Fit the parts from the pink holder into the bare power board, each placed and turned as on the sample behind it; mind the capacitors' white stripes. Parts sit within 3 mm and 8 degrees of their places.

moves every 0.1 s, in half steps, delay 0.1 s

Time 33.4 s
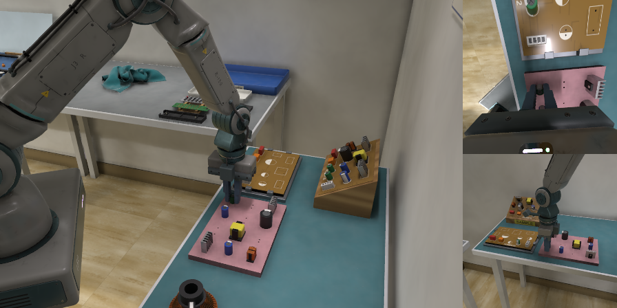C530 R500649453501600500594499466014e463518419

R502434504
R507448518
R514472539
R528490571
R537498594
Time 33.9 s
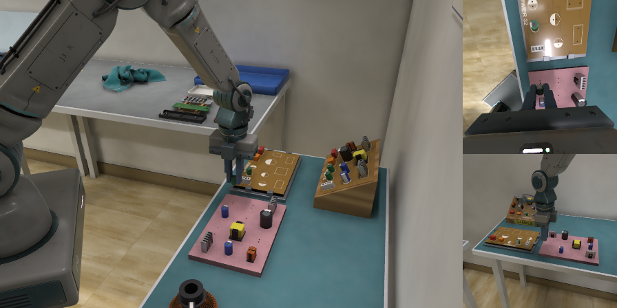C530 R502636457501600500594499466014e458512417

R542502608
R542506612
R537512604
R533518588
R521516557
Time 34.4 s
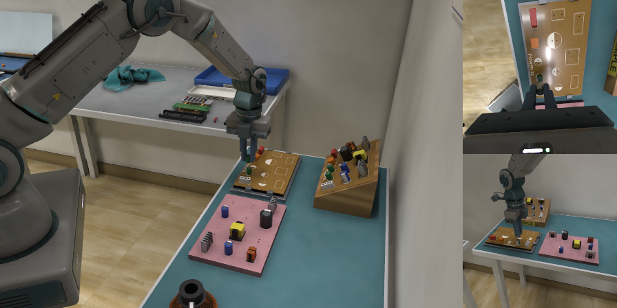C530 R512637485500600500594500466014e464527432

R511512527
R505504510
hold
hold
hold
